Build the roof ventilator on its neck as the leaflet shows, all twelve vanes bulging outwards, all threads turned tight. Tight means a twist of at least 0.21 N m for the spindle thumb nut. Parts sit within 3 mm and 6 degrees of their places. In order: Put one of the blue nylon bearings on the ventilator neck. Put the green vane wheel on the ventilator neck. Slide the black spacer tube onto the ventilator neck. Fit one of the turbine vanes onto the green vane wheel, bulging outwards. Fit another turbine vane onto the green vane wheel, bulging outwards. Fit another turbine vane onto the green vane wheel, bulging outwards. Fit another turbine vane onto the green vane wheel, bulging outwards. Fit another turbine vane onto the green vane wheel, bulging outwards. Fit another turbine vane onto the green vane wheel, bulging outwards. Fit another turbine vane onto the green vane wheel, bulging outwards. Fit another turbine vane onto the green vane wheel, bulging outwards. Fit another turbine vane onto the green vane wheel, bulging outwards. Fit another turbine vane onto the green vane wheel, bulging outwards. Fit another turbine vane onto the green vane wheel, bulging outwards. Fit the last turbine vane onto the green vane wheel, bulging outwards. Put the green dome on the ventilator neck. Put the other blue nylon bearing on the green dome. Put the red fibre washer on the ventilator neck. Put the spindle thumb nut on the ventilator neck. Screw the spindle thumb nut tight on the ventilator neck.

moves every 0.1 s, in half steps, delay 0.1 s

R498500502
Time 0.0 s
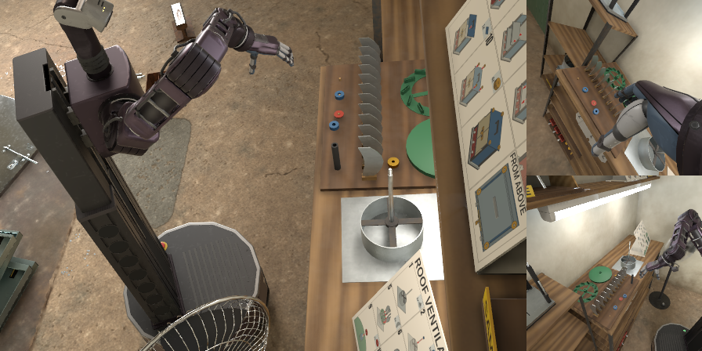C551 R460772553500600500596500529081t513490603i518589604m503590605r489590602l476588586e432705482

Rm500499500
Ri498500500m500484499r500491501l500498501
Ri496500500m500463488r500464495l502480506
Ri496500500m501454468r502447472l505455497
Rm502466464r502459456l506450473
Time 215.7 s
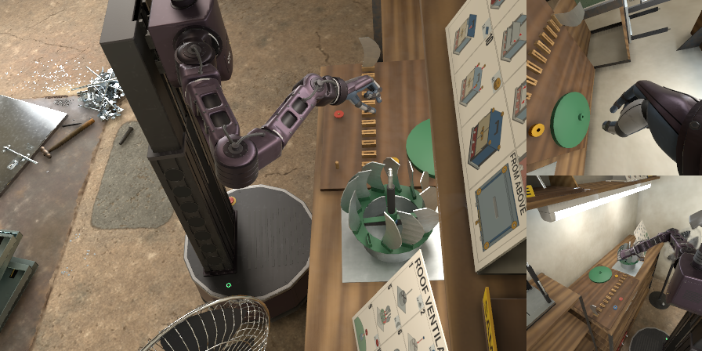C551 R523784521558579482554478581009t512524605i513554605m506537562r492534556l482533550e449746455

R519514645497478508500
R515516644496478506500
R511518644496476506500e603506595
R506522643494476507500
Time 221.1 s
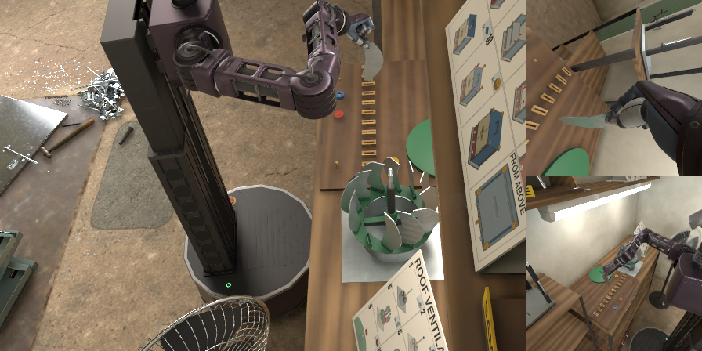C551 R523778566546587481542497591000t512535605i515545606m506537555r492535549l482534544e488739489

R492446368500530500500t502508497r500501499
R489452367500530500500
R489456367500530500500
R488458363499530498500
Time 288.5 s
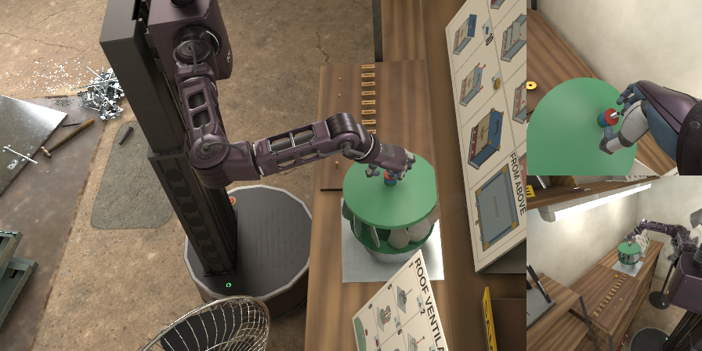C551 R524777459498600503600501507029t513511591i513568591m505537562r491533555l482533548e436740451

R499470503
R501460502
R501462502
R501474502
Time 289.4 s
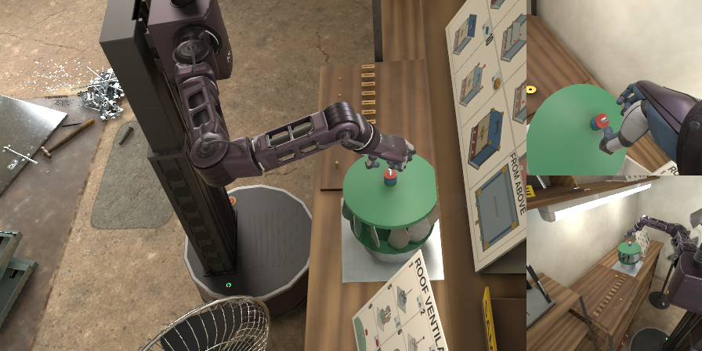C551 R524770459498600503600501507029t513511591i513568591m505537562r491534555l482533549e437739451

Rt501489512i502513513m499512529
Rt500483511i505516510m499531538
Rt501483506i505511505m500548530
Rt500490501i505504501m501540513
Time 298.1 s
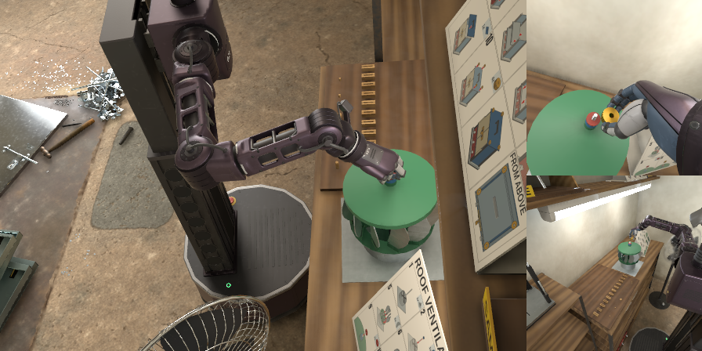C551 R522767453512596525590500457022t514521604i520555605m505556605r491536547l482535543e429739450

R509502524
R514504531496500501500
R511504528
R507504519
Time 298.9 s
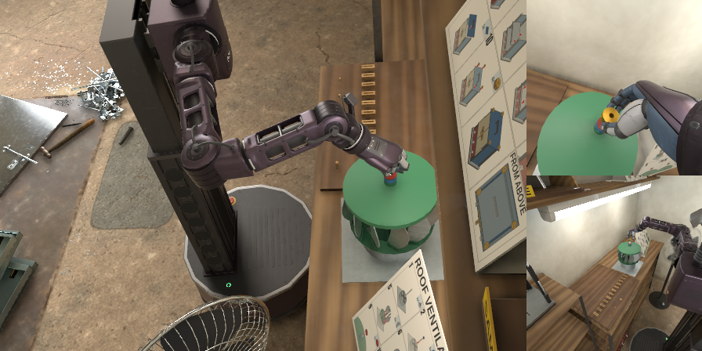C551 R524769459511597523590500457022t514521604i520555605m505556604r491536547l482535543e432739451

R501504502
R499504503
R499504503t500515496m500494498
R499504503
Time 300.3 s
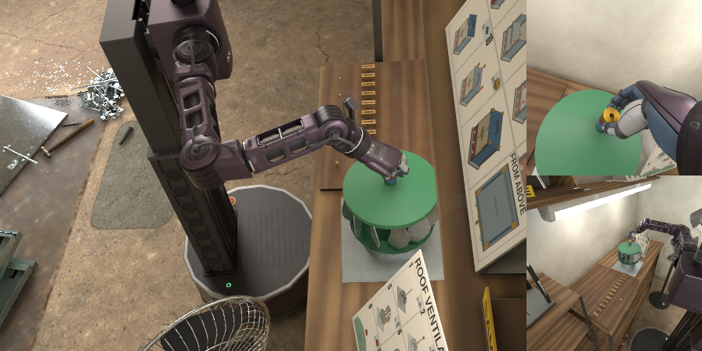C551 R524772458512597522589499454022t513521604i520555605m505556605r491536547l482535543e431739450

R496500506498584501500m500499500
R496500506499584498500t500499500i499500500m499500500
R497498503499560498500t500497500i500502500m500502500
R499498503500524500500i500502500
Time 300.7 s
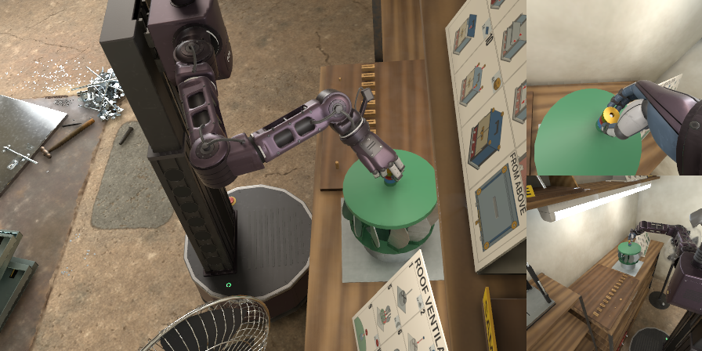C551 R524773459521597513555499417026t513520604i520558605m505558605r491536547l482535543e436740451

R501498502497468508500
R501498502492424514500i500502500r500498502l500499503
R503498501488396513500r500498503
R503498503487390510500m500501500r500499505l500498505
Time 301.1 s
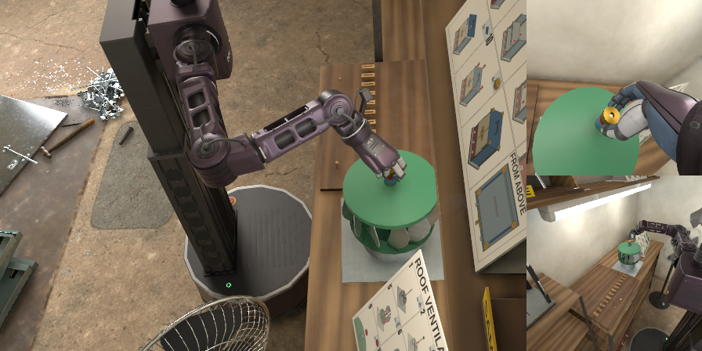C551 R524773459512598514574500433030t513517604i520560605m505560605r491535548l482535544e436740451

R503498503483388506500l500499503
R502496506482388503500t500501500r500500502l500500502
R502498506480388499500r500500502l501500501
R500498506480388497500t500504500i500496500m500496500r500499503l501499502
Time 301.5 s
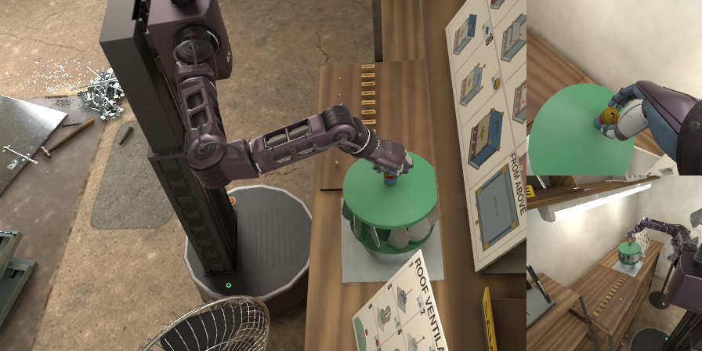C551 R524772459500600508600500499031t513518604i520561605m505561605r491534553l481533548e435740451

R500500506481388495500t500505499i499497499m500498499r500500502
R498498507486402492500t499503500i500497500m500497500
R500498504499470498500t500506499i499498500m500498500
R500498500513550506500t500514497i499494499m500495499r500500498l500501498
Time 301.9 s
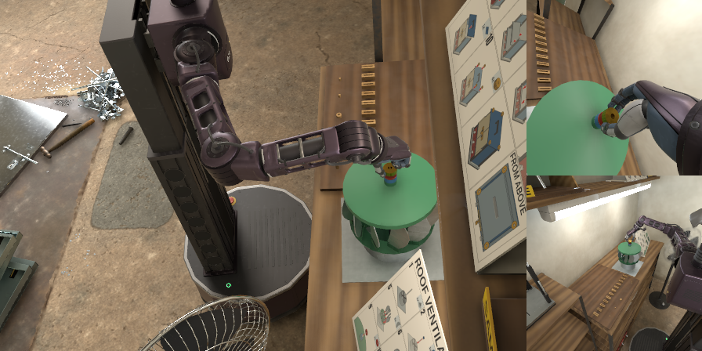C551 R524772459502600498579500562025t513520604i520558605m505558605r492534555l482532550e442740453

R499500496523602510500t501521494i499491498m500492497l501500498
R499500496529616508500t502519494i499492498r500500498l501500498
R499500498529616502500t503517495i499491498m500491497r500500498l501500498
R497500499529616497500t503513496i499493498m500493498r500500498e464492495
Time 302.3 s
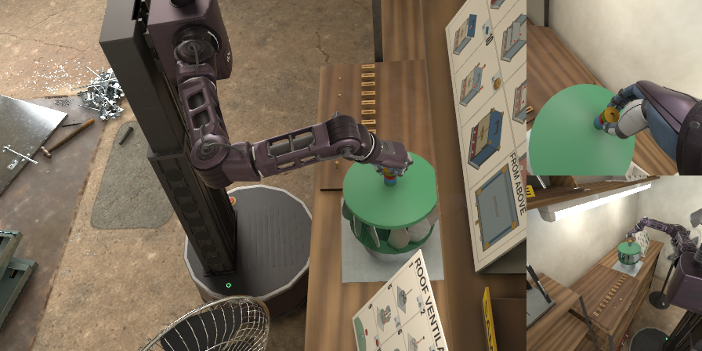C551 R524773459499599513600500504022t512523604i520557605m505557605r492534553l483533548e436740451

R496500500529618491500t503511498i499494499m500495499r500500498l500500498
R494500500528618485500t502507498i499496499m500497499
R493500503524618478500t501503500i500499500m500499500r500500501l501500500
R493500503517602478500t500499500i500501500m500501500l500500501
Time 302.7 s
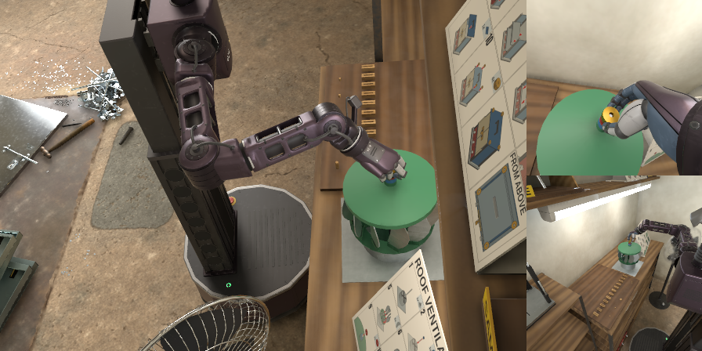C551 R524773459521595523575500434023t512522604i520557605m505557605r492534551l482533546e431739450

R499500503505532492500t500497500i500503500m500503500
R505498502494452511500
R506498500482400520500
R507496502477386518500t500499500m500499500
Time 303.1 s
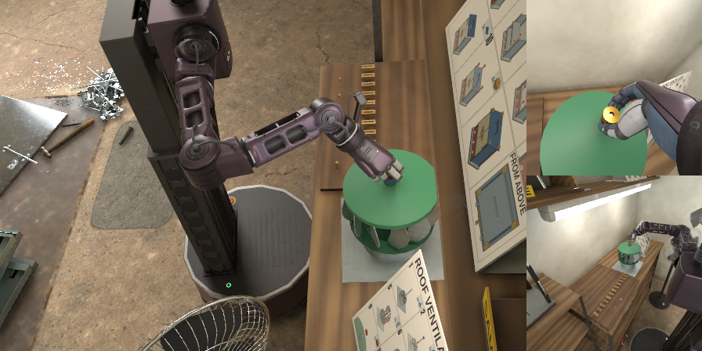C551 R524773459524594523569500428028t512519604i520560606m505560605r492534552l482533547e431739450

R506496504475384512500m500499500r500500501l501500501e520502503
R507496508471382509500m500500501r500500502l500500501
R503498507468382501500t501499500m500501500l500500501
R501500508469384497500t501501500i500499500m500499500r500500503l500500503
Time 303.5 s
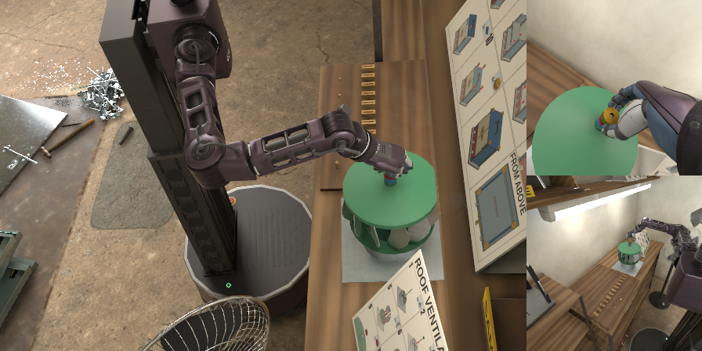C551 R524772459500599515600501496029t512519604i520560606m505560605r492534553l482533548e434740451

R498498507470384490500t501506499i499496499m500497499r500500501l500500502
R498498507476398488500t500503500i500497500m500497500r500500501
R500498504493466494500t500507499i500496499m500497499
R500500500511546506500t500515496i499494498m500495498r500500498l501500498
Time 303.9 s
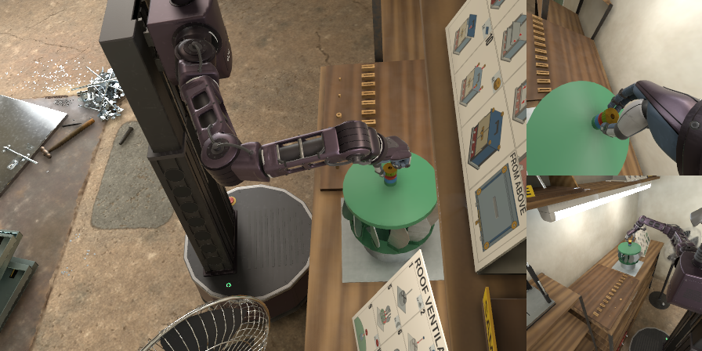C551 R524772459502600498579500561025t514519604i520557605m505557605r492534555l482533550e442741453

R501500497521602511500t501521493i499491497m499493497
R499500496527616509500t501520494i499493498r500500497
R499500496529616502500t502519494i499491498m500491497l501500498
R497500497530616495500r500500498
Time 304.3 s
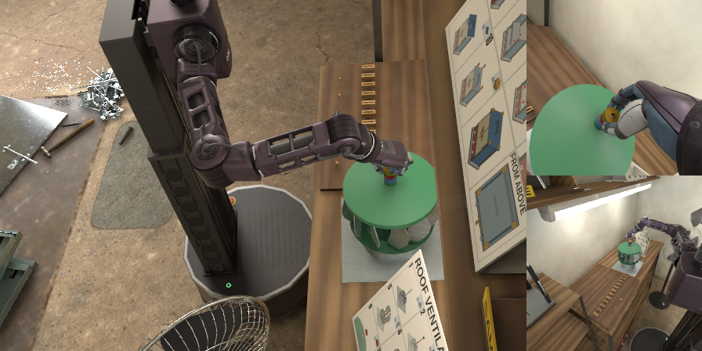C551 R524773459499599512600500504021t513523604i520556605m505557604r492534553l483533548e437740451

R495500498528616489500t502517495i499492498m500492498r500500498l500500498
R493500498528618485500t501512497i499494499m499494499
R492500501524616480500t500504499i499498499m500498499r500500501l500500501
R493500503519610478500t500499500i500501500m500501500
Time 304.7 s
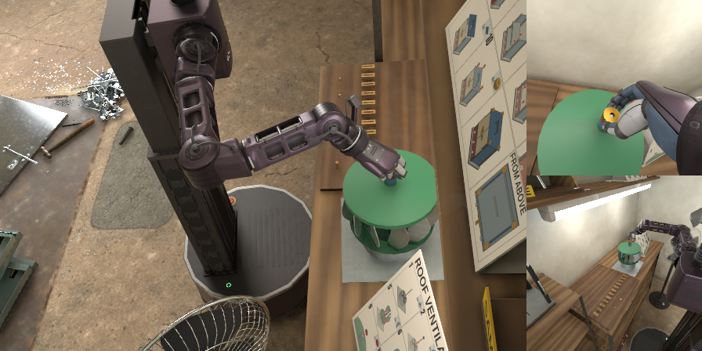C551 R524773459521595523575500434022t513522604i520556605m505557604r492533551l482533546e431739450

R494500502512576482500t500497500i500502500m500502500e515508501
R496498501m500502500e511504500
Re502500499
Rm500499500e502500499
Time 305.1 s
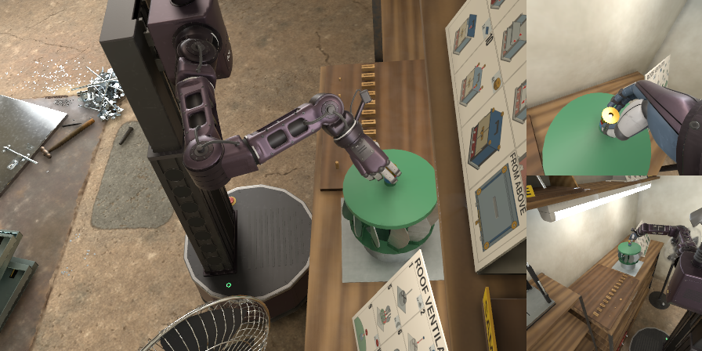C551 R524773458539591517541500409027t513519604i521558605m505560604r492533552l482533547e432740451

R499498503500500500500i500500499e501500497
Re499500498
Ri499500499e499498498
Re499500498
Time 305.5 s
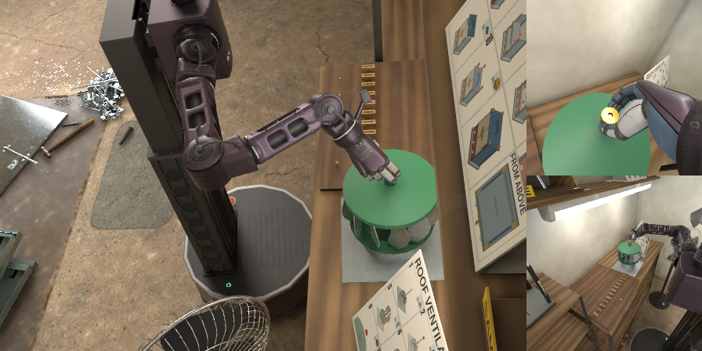C551 R523772458539591517541500409027t513519604i520559604m505558604r492533552l482533547e432740451

Re499500498
Ri500499500e499500498
Re499498498
Re499498498
Ri500499501e499500498
Re499500498
Re501500497
Re502500499
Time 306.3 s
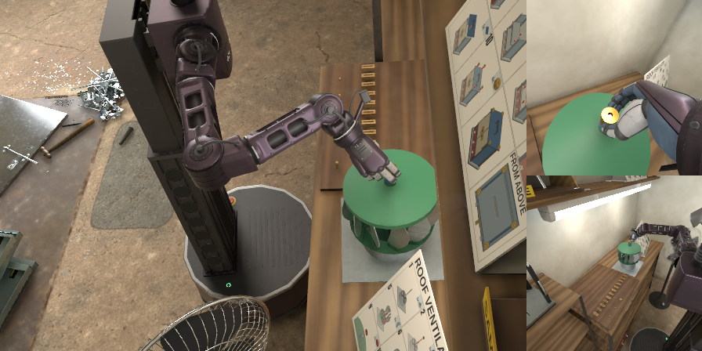C551 R523772458539591517541500409027t513519604i520559605m505558604r492533552l482533547e432740451

Re503498501
Ri500499499e499498498
hold
hold
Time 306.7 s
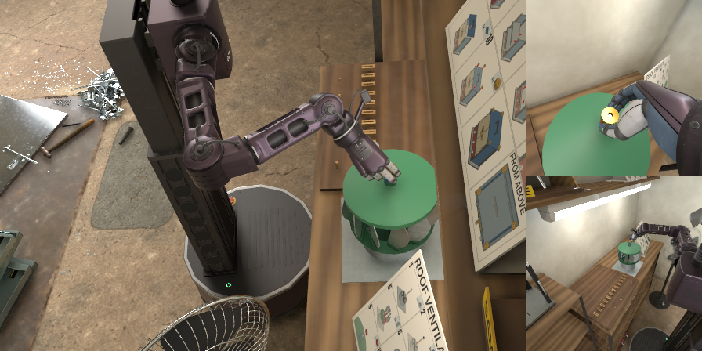C551 R523772458539591517541500409027t513519604i520559605m505558604r492533552l482533547e432740451

R503500503494458511500
R508500503486416520500
R510498503480388521500
R508498503477382518500
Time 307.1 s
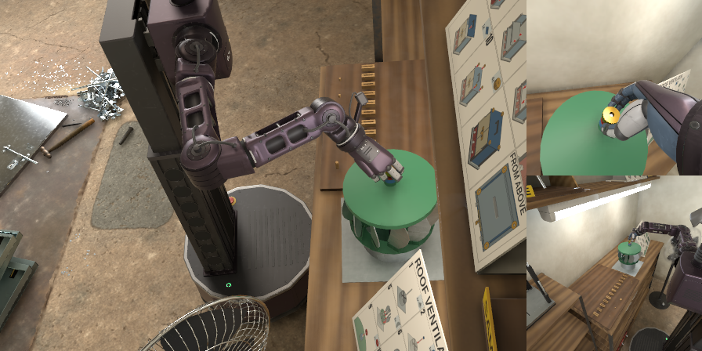C551 R524773459524594523569500428027t513519604i520558605m505559604r492533552l482533547e431739450

R506498504473382513500
R505496509471382507500
R504498509470382501500i500501500
R501498508471382496500i500501501m500501501r500500503l500500503
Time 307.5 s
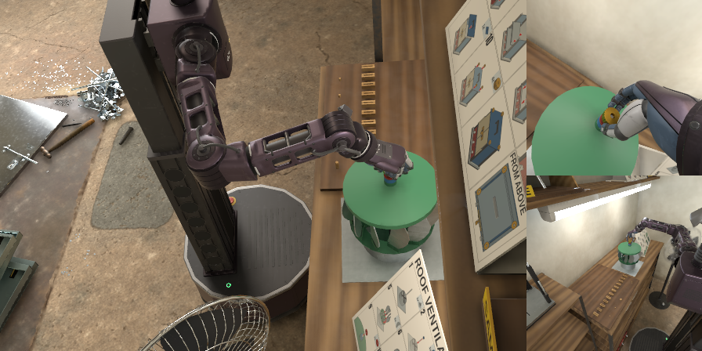C551 R524773459500599515600500496027t513519604i520558605m505558604r492533552l482533547e434740451

R498500507470382490500t500506499i500499500m500499500
R498498505475398486500t500514497i499495499m500495498r500501500l500501500
R500500504492468495500t501520495i499491498m499491497r500500497l500500498
R502498499508548505500t500519494l501500498
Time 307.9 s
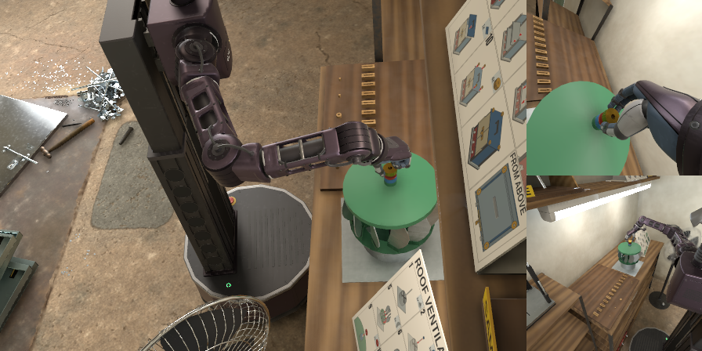C551 R524773459502600498579499561022t515522604i520556604m505557604r492534554l482533549e442742453

R504500499521600511500t499519494i499493499m500492498r500500498l501500498
R501500497527614509500t500519494i499493498r500500498
R499500496531618503500r500500498l500500498
R497500497531618497500t500515496i499496499m500494498r499500498l500500498
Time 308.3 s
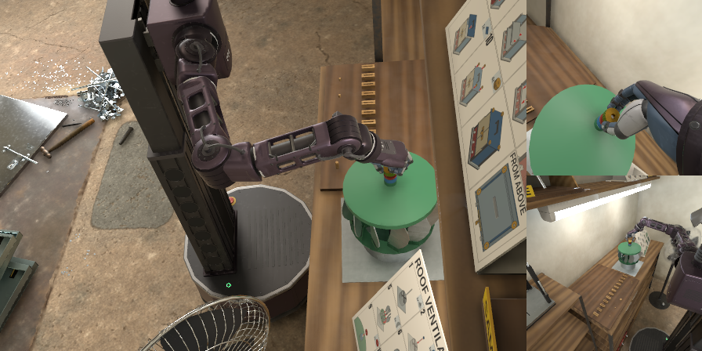C551 R524773459499599513600500505020t514522604i520554605m505556604r492534551l483533546e437741451

R495500498528618489500t500511497i500498499m499496499r499500498
R493502498527618485500t500507499i500499500m500497500r500500499
R492502501523616481500t500502500i500499500m500498500
R493500503518602480500t500499500i499500500m501500500r500500501l500500501
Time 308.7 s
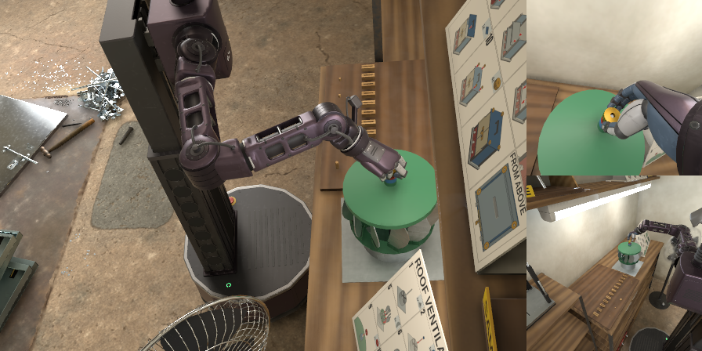C551 R524773459521595523575500434022t514522604i520556605m505558605r492533549l482533544e431739450

R497500503506534493500t500497500i499502500m500502500r500500501
R503500501493452509500m500502499
R504498500484398519500
R505494502477384518500t500499500m500499500
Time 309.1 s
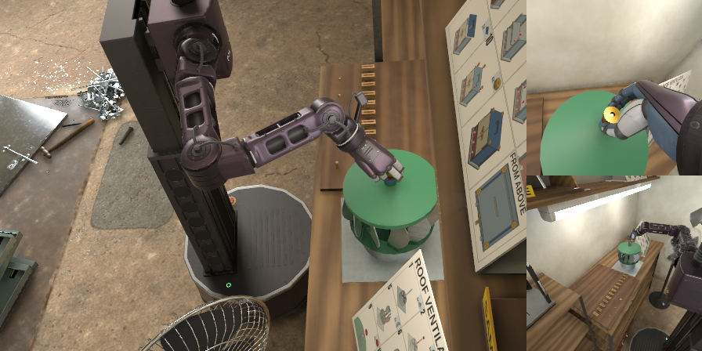C551 R524773459524594523569500428027t514520604i519558605m506560604r492533550l482533545e431740450

R508494505475384512500t500499499m500499500
R507496508471384507500t500499500e532504505
R504498509468382501500i501499499
R501498508469382497500t499503501i501498500m499498501r500500506l500500505
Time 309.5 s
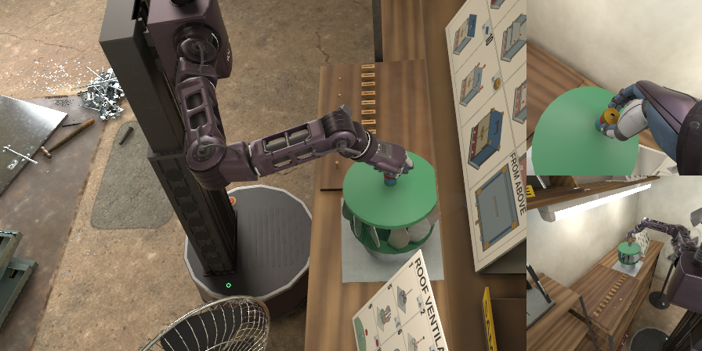C551 R524773459500599515600500496028t513518604i519558605m506559604r492533550l482533545e434740451

R498500507470382490500t499505499i500498500m499499500r500500505l500500504
R498498505476396488500t500512497i499495499m500496499r499501502l500500501e540504508
R500498504493468494500t501518495i499492498m500493497r500500498l500500498
R502498499508548505500t500518495i499493498m500493498l501500498
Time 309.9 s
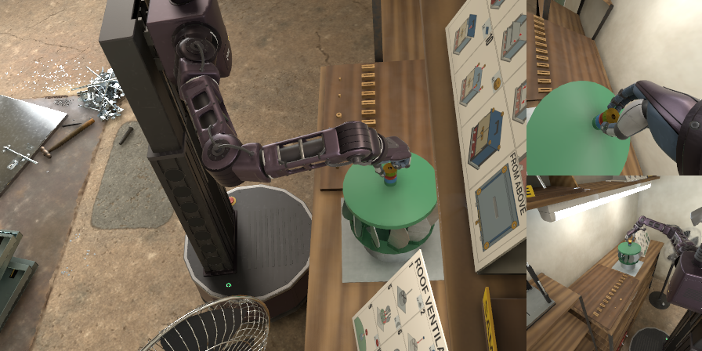C551 R524773459502600498579500562022t515521604i519555605m505557604r492534554l482533548e442742453

R503498497521602511500t499519494i499492498m500492498r500500498l501501498
R501498497527616509500t500519494r500500498l501501498
R499500496530618501500t500517495r500500498
R497500497530616495500t500514496i499494499m499494498r500500498l500500498
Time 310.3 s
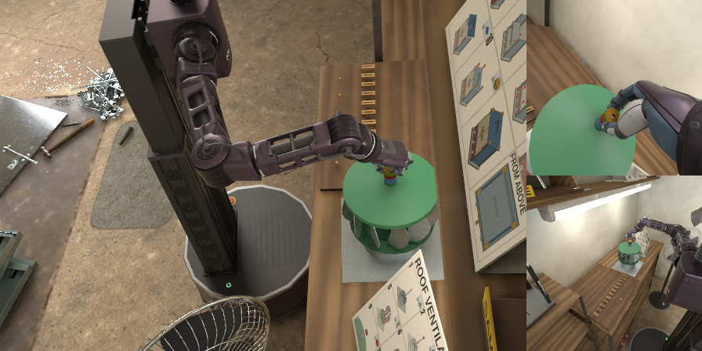C551 R524773459499599512600501505021t514522604i520554605m506556605r492533551l483534546e437740451

R495500498528618489500t500510498i500496499m499496499r500500498
R493500498527618485500t500507498i500498499m500497499
R492500501524618480500t500502500i500499500m500499500r500500501l500500501
R491500504521610477500t500499500i499500500m501500500
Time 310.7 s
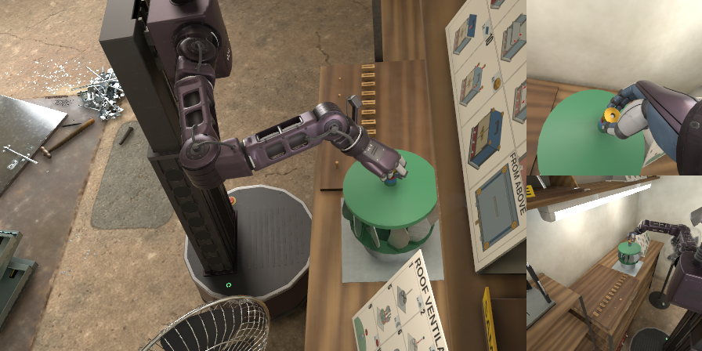C551 R524773459521595523575500434022t513522604i520555605m505557605r492533549l482534544e431739450

R493498503512574482500t500497500i499502500m500502500
R497498503505534492500t500497500
hold
Ri500500499
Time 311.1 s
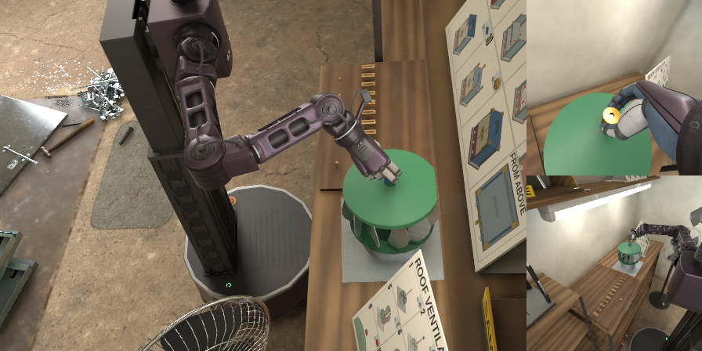C551 R524773459539591517541500409027t513519604i520558605m506560605r492533551l482534545e433740451

hold
R501500502498478505500
R502500499491436514500
R504500499485402521500
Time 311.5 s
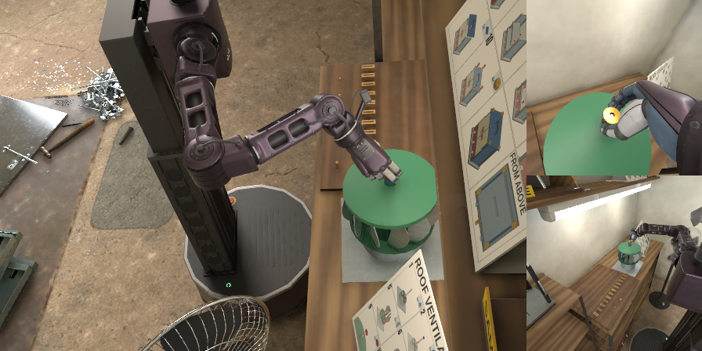C551 R524773459535592519549500413028t513518604i520559605m506560605r492533551l482534545e433740451

R504496500477386519500
R508496503473382515500
R507496506471382509500
R505498507470384505500
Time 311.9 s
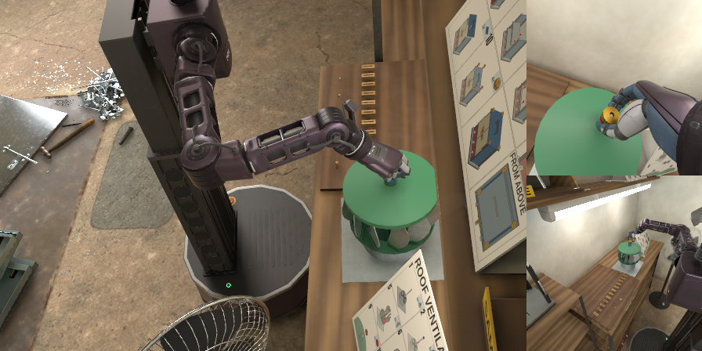C551 R524773459507598521595500468028t513518604i520559605m506560605r492533551l482534545e431739450

R501498508470384499500i500501501r500500501l500500501
R499498509470382494500t500502500r500500505l500499505
R498498507472382487500t500509499i500498500m500497500r500501503l500499503
R500498504484428491500t501517496i499493498m499493498r499501500l501500500
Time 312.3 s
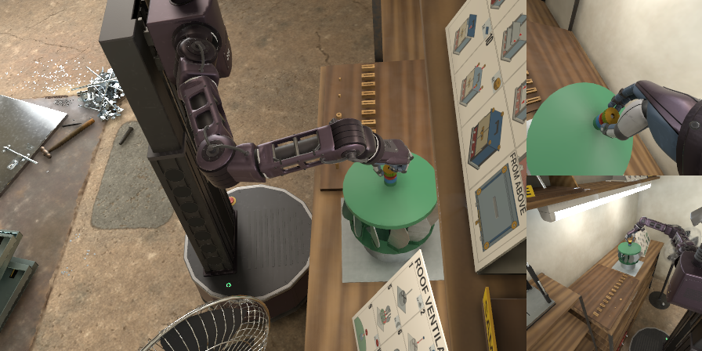C551 R524773459499600503590500543028t513519604i520559605m506560605r492533554l482533548e439741452

R501500502503510501500t501520494i499491498m499491497r500500497
R502500499516580509500i499493498r500500498l501500498
R501500497525614510500t500520493i499492498m500492497r500500498l500500498
R501500497527618504500t500519494i499493498m500492498r500500498l500500498
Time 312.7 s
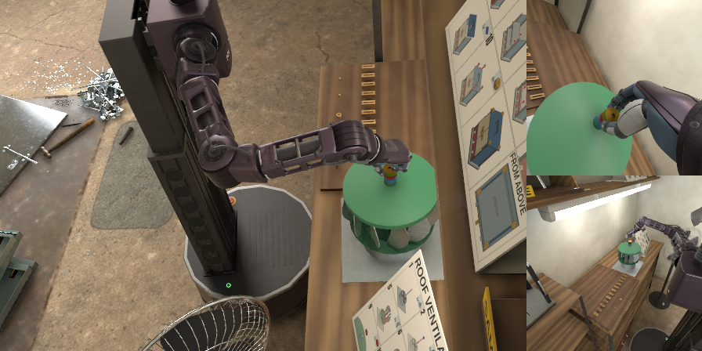C551 R524773459498600505594500533021t515523604i519556605m505557604r492534552l483533547e440742452

R499500496530616499500t500517495r500500498l500500498
R497500497529616493500t500515496i499494499m500494499r500500498
R493500498529616487500t499512497i500496499m500496499r500501498l500501498
R492502501525616482500t500506499i500498500m500498500r500500499l500500499
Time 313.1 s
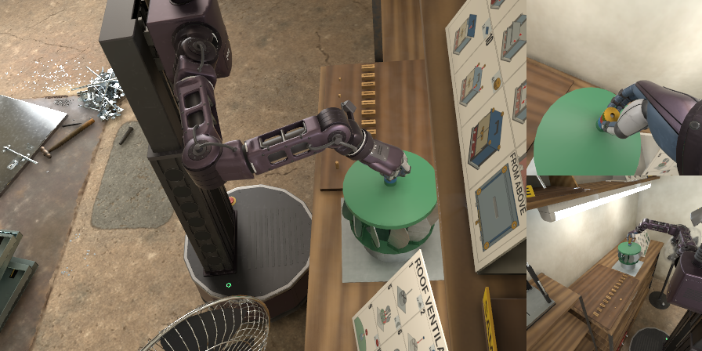C551 R524773459510597522591500459021t514523604i519556605m505557604r492534549l482533545e432739451

R491502504524618478500t501500500i500500499m500499500r500500501l500500501
R494500502t501498500i499501500m500501500
R501498502501492502500t500497500i499502500m500502500
R504498500487420516500
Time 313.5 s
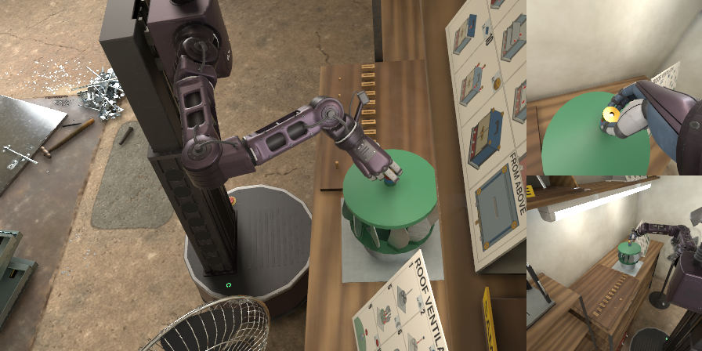C551 R524773459534592520552500414025t515521604i520558605m505559605r492534550l482534545e431739450

R506496500479388519500
R507496502475384514500t499498500m500499500r500500502l500500501
R508494505472382511500m500499500
R505498509470382505500l500500501e538510505
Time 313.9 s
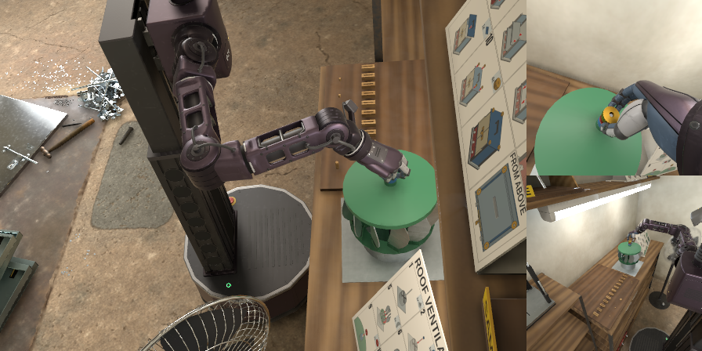C551 R524773458507597521595500467028t514519604i519559605m505559605r492534551l482534546e431739450

R504498509468382500500r500500501l500500501e543508505
R499498509469382493500t499503500i501499500r500500504l500499504
R497498508472382487500t500510498i500496499m500496499r500500502l500499502
R498498505483428489500t500517496i500492498m500493498r499501499l500500499
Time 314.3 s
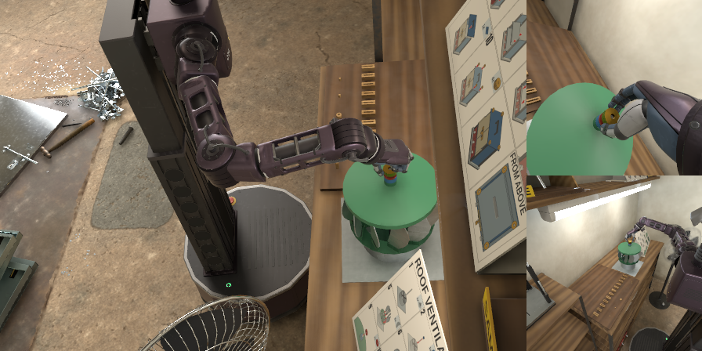C551 R524773459499600503591500542027t513519604i520559605m505559605r492534554l482533549e439741452

R501500502500510500500t501520494i499491498m500491497r500500497l501501498
R502498499516580509500l501501498
R501498497525610510500t500520493i499493498m500492497r500500498l501501498
R500500496530618506500t500518494r500500498
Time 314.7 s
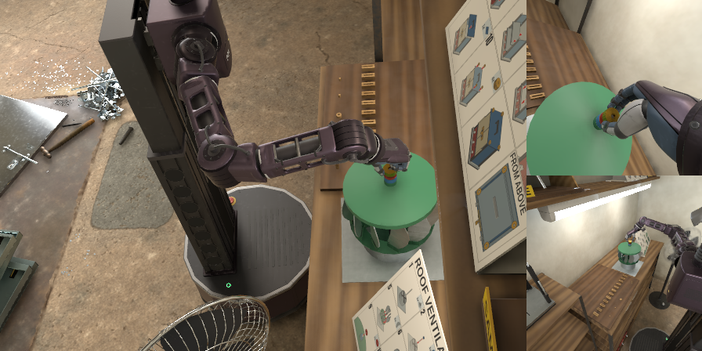C551 R524773459498600505594500533021t514523604i520555605m505556604r492534552l482534546e440741452

R499500496530616499500t500515496i499495499m500493498r500500498l500500498
R497500497529616493500t499512497i499496499m500495499r500500498l500500498
R493500498527618487500t499510498i499498500m500496500r500501498
R491500499525618482500t500505499i500499500m500498500r500500499
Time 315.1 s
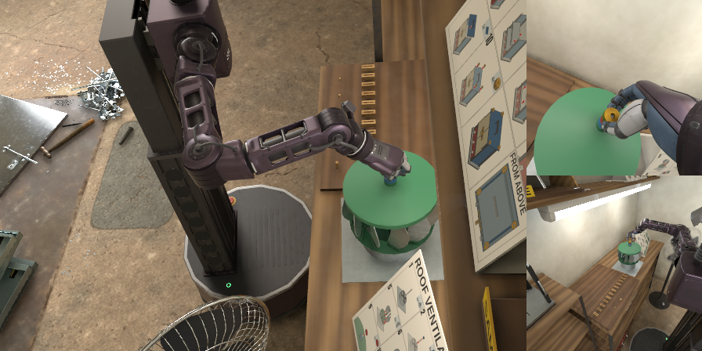C551 R524773459510597522591500459021t514522604i520555605m506557605r492534549l482534544e432739451

R490502502524618478500t501500500i500499500m500499500r500500501l500500501
R493500503517596478500t501498500i500501499m500501499
R497498503509554486500t500497500i500502499m500502499
R499498503
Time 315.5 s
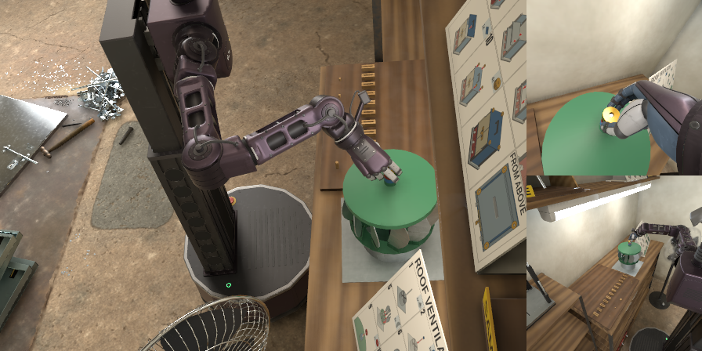C551 R524773459537591518544500410025t514521604i520558605m506559605r492534549l482534545e432739451

hold
Rm500499500
hold
hold
hold
